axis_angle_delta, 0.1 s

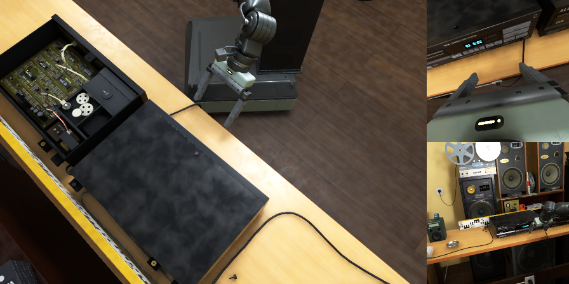R 134 643 59, 46 43 -78, 68 -74 0, 110. Camera 125 1115 910, 1 -40 -92, -100 2 -2

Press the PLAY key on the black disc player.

done
